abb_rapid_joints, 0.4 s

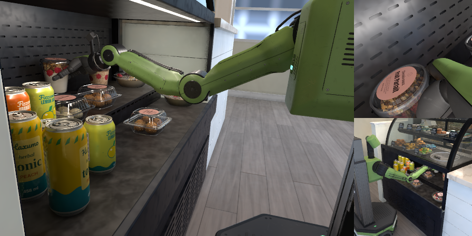R joints 55 2 56 -44 73, 844 -161 673, 68 54 -49, 62 -78 0, 68, tips 15 6 125, 21 89 126, 4 88 125, -13 86 122. Torso joints 309. Camera 219 585 824, 24 -92 -30, -96 -27 6
MoveAbsJ [54.9,2.2,56.2,-43.9,72.8], vmax, fine, tool0;
g_MoveTo 67.5;
Set_thumb [15.1,6.0,125.2];
Set_index [20.8,89.1,125.7];
Set_middle [4.1,87.9,125.5];
Set_ring [-12.6,85.6,121.6];
Set_torso [309.3];

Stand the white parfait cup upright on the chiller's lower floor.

MoveAbsJ [47.3,6.3,78.5,-58.5,75.9], vmax, fine, tool0;
g_MoveTo 52.8;
Set_thumb [16.2,15.5,125.2];
Set_index [20.7,85.6,126.1];
Set_middle [4.0,83.5,125.1];
Set_ring [-12.6,84.8,121.6];
